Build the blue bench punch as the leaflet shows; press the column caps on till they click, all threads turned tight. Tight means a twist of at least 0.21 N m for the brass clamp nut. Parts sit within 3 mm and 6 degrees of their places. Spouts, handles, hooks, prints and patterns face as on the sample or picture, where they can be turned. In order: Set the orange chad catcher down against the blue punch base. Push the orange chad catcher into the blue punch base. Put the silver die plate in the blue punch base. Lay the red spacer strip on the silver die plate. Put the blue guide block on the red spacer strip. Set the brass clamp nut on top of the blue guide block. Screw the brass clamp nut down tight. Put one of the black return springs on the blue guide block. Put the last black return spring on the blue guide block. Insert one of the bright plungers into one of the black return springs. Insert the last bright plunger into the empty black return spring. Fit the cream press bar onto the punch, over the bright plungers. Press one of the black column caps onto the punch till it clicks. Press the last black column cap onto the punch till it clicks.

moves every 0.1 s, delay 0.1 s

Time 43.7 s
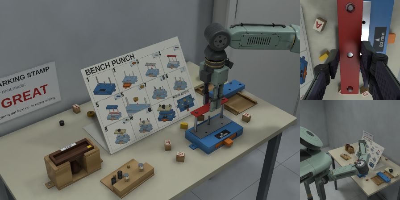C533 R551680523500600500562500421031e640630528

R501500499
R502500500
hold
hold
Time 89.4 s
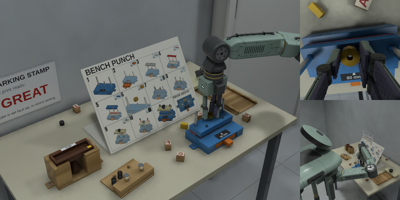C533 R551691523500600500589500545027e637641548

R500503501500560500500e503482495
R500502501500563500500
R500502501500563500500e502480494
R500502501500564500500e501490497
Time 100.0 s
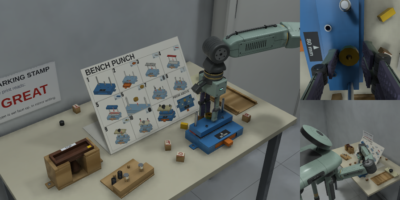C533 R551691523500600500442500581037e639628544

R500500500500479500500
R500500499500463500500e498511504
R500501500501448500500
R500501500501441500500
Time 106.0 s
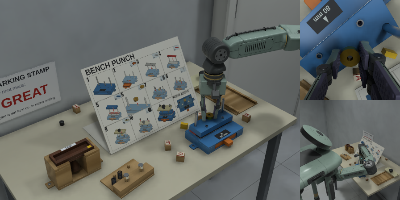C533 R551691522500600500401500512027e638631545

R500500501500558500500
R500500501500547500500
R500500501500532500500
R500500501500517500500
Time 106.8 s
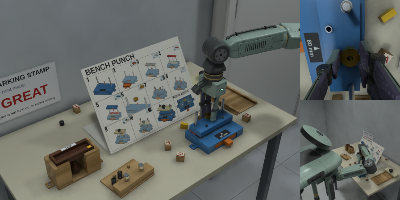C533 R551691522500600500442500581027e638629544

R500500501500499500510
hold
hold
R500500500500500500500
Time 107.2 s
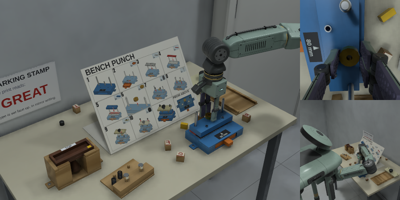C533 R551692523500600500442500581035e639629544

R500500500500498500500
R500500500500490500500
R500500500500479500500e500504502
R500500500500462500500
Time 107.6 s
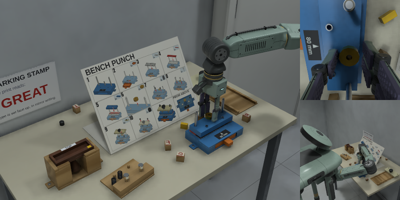C533 R551691523500600500435500576037e639630545

R500500500500448500500
R500500500500441500500e498518505
R500500500501440500500
R500500500501440500500
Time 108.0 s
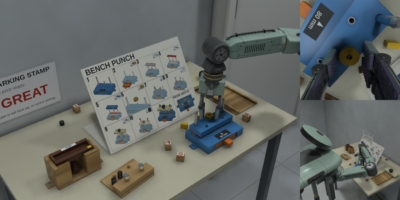C533 R551691523500600500401500513037e638636546

R500500500500440500500e497516504
R500500500500440500500
R500500500500439500500e498514503
R500501499500440500500
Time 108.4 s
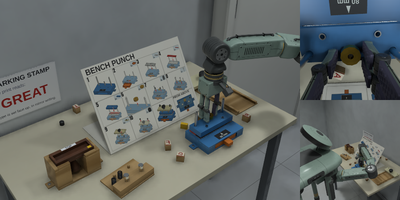C533 R551691523499600500424500435037e637642548

R500500500500438500500e497513502
R500500500501438500500e499496499
R500500500501439500500e500494499
R500500500500440500500
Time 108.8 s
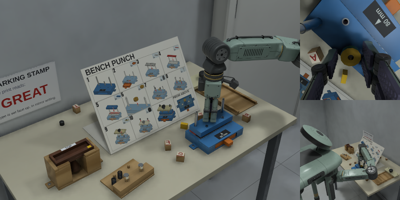C533 R551691523500600500500500400037e636646549

R500500500500439500500e499502500
R500500500500439500500e501494499
R500499500500440500500e501498500
R500500500500439500500e499501500
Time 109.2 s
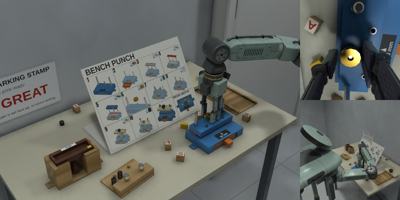C533 R551691523500600500576500435037e636646549

R500501500500439500500e500496499
R500500500501440500500e500499500
R500499500500440500500e498506501
R500500500500439500500e501499500
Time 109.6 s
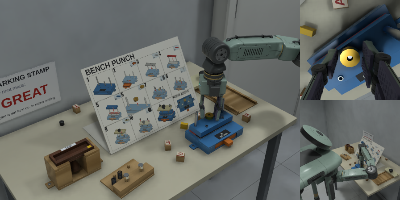C533 R551691523500600500599500514037e636645549

R500501500500439500500e500496499
R500500500500440500500
R500500500500442500500e497513502
R500500500500454500500
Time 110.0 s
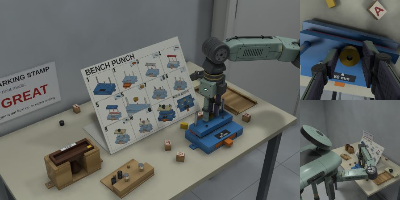C533 R551691523500600500554500584037e636646549

R500500500500468500482e500505501
R500500500500483500500
hold
R500500500
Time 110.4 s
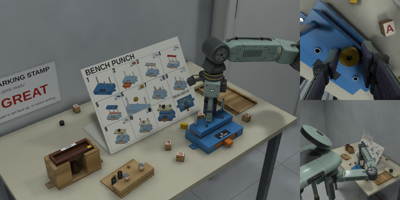C533 R551691523500600500517500599031e635649549

hold
hold
hold
hold
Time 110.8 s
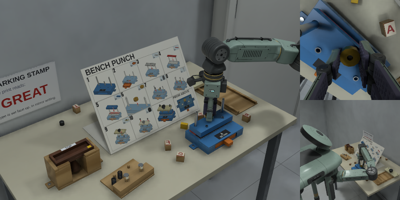C533 R551691523500600500517500599027e635649549

R500500501500502500500
R500500501500510500500e505484498
R500500501500521500500e506474496
R500500501500538500500
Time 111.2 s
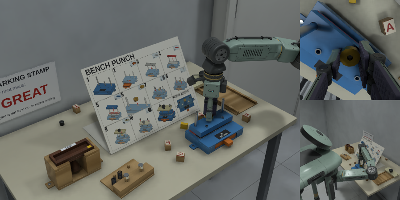C533 R551691523500600500525500597027e635647549

R500500501500552500500e504484497
R500500501500561500500
R500500501500563500500e504483496
R500500501500562500500
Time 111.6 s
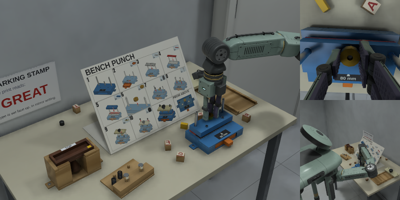C533 R551691523500600500582500557027e637640548

R500500501500562500500
R500500501500562500500
R500500501500563500500e502484495
R500500501500562500500
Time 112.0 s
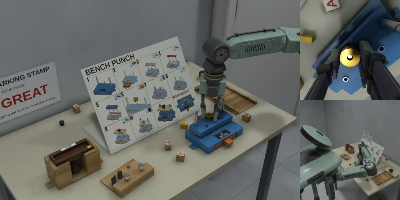C533 R551692523500600500597500475027e638635546

R500500501500562500500e500492497
R500500501500561500500e499504501
R500500501500561500500
R500500501500561500500e499501500
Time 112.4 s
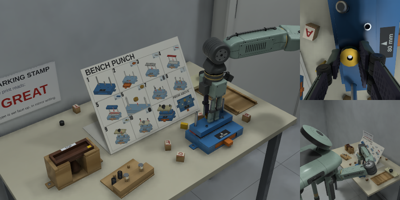C533 R551692523500600500545500411027e639632545

R500500501500563500500
R500500501500561500500e499500500
R500500501500562500500e499502501
R500500501500561500500
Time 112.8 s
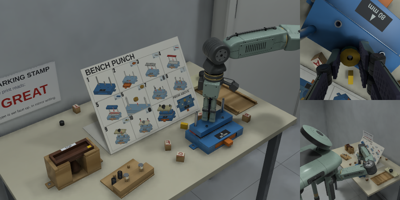C533 R551692522500600500461500408027e638631545

R500500501500561500500e500503501
R500500501500561500500
R500500501500561500500e500500500
R500500501500561500500e501499500
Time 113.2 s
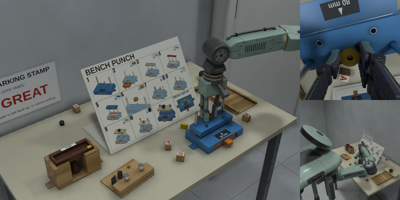C533 R551692522500600500405500469027e638632545

R500500501500561500500e501499500
R500500501500562500500e500503501
R500500501500560500500
R500500501500548500500
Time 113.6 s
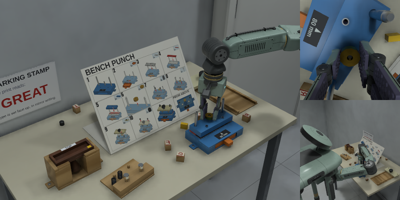C533 R551692523500600500414500550027e638631545

R500500501500533500500
R500500501500517500500
hold
hold
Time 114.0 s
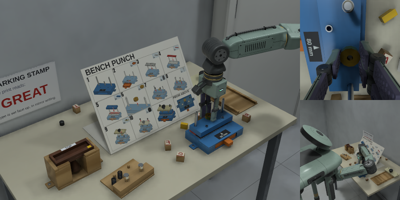C533 R551692523500600500441500581027e638629544

hold
R500500501500500500510
hold
hold
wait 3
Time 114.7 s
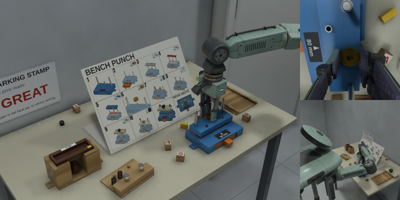C533 R551692523500600500441500581028e638629544

hold
hold
R500500500500494500500
R500500500500485500500
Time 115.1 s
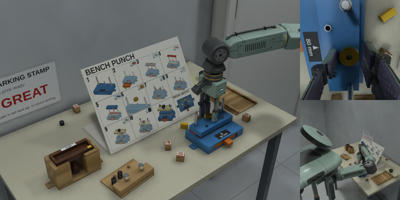C533 R551692523500600500441500580037e638629544

R500500500500471500500e500507503
R500500499500454500500
R500500499500444500500e499516505
R500501500500440500500
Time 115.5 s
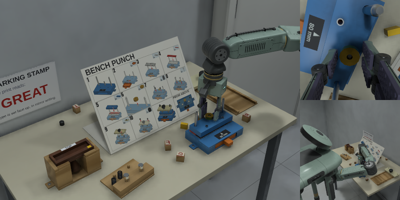C533 R551692523500600500410500544037e638633546

R500500500500439500500e499518505
R500500500500439500500
R500500500500439500500e496514503
R500500500500440500500
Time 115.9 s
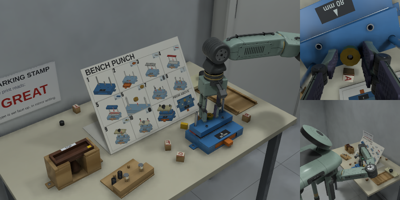C533 R551692523500600500408500461037e637640548

R499500500500439500500
R500500500500439500500e495514502
R500500500501438500500e498502500
R500500500501440500500e502493499
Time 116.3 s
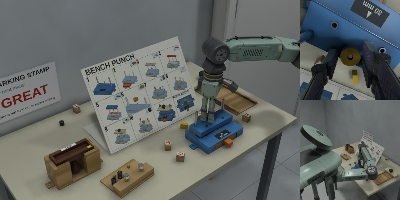C533 R551692523500600500470500405037e636647549

R500500500500441500500
R500500500500440500500e499506501
R500500500500438500500e502497500
R500500500500439500500e501494499
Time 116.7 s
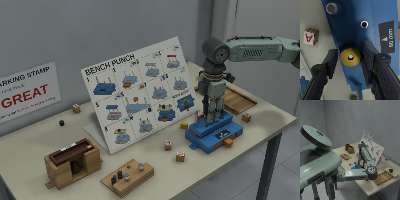C533 R551692523500600500551500414037e636647549

R500500500500439500500
R500500500500440500500e500500500
R500500500500440500500e500494499
R500500500500439500500e500499500
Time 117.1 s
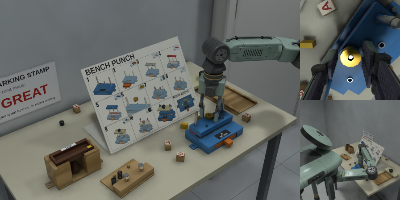C533 R551692523500600500598500483037e636647549

R500500500500439500500e500500500
R500500500500440500500e500495499
R500500500500440500500e500500500
R500500500500440500500
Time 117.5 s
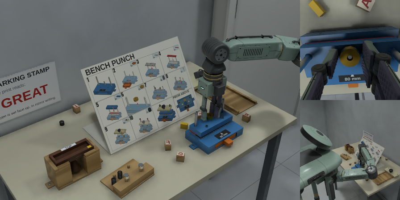C533 R551692523501600500578500563037e636645549

R500500501500447500500e498512502
R500500500500460501500
R500500500500476500482
R500501500500490500500
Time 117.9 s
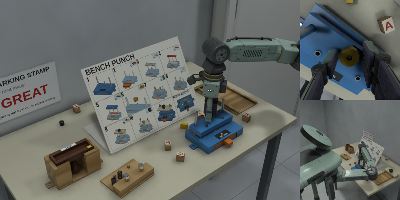C533 R551692523500600500522500598037e635649549

hold
hold
hold
R500499501500500500500
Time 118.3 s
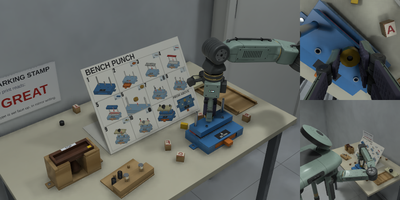C533 R551692523500600500517500599027e635650549

hold
hold
R500499501500505500490
R500499501500515500500e501494499
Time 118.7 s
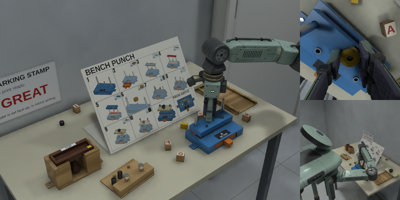C533 R551692523500600500517500599027e635650549

R500499501500530500500
R500500501500546500500e502487498
R500500501500556500500
R500500501500561500500e505485498
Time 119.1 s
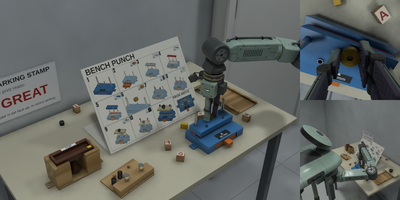C533 R551692523500600500560500580027e636647549

R500500500500562500500
R500500500500561500500e503482496
R500500500500562500500
R500500500500562500500e502480495
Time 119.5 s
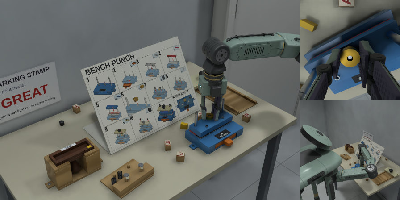C533 R551692523500600500600500506027e637642548

R500500500500561500500
R500500500500561500500e502479494
R500500501500561500500
R499500501499560500500e501491497
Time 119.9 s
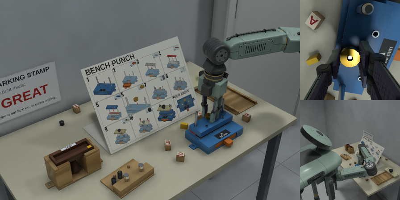C533 R551692523500600500570500429027e638634546

R499500501499561500500e500498499
R499500501500561500500e499500500
R499500501500561500500e499503501
R499500501500562500500
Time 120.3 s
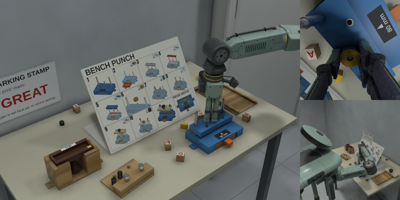C533 R551692522500600500493500400027e638631545

R499500501500561500500e501504502
R499500501500561500500
R499500501500561500500e500502501
R499500501500560500500e500500500
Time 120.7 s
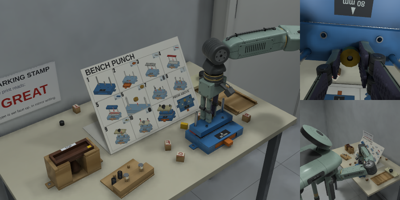C533 R551692522500600500420500440027e638632545

R500500501500562500500e501499500
R500500501500563501500e502503501
R499499500500563501500
R499499501500562500500
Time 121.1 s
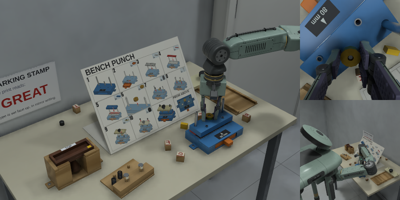C533 R551692522500600500402500521027e639632545

R500499502501554500500
R501499502501542500500e502484494
R499499501500525500500
R499499501500512500500
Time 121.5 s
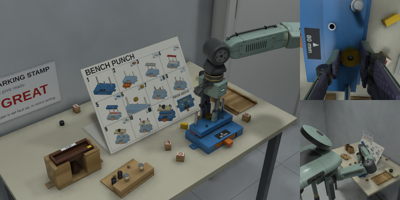C533 R551692522500600500436500577027e639628544

hold
hold
R500499502500506500500
R500499502500511500500
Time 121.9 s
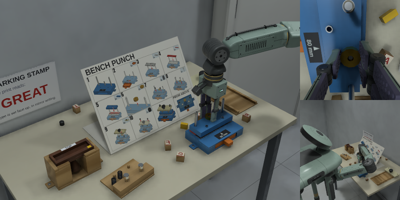C533 R551692522500600500441500581027e639626543

R500499502501509500500
hold
hold
R500499502500501500513
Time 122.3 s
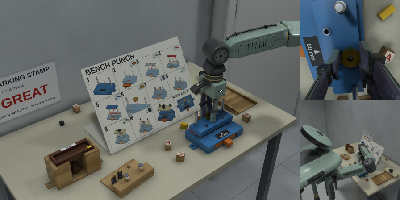C533 R551692522500600500449500586027e639626543

hold
hold
hold
hold
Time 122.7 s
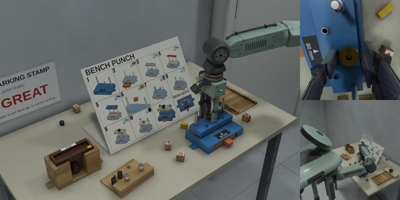C533 R551692523500600500450500587040e639626543

hold
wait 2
R500493500
R499483499e499501500
R496471497500499501500e496503501
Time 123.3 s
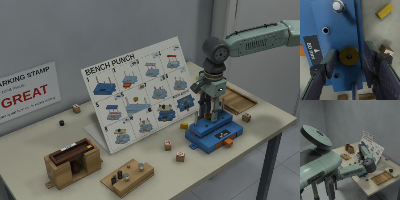C533 R551690523500600500450500586040e639625543

R490465493499497501480
R479468485498494502500
R467476477496491504500
R459488470495489506500
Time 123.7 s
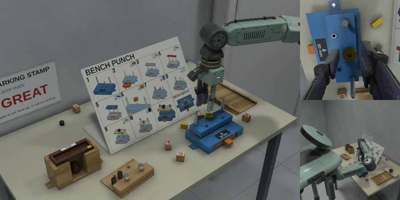C533 R545677519497600498445500583028e635625543

R455495468494488507500
R453499466494487507500e459510496
R452502466494487507500e458511494
R452505466494486507500e457515493
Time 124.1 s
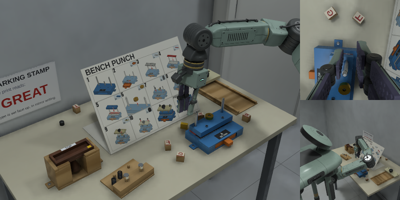C533 R526675506490599489431501572020e619628542

R452507467493487506500e458518492
R454510467493487506500e458519489
R454513467493487506500e459521487
R455516468493487506500e461523485
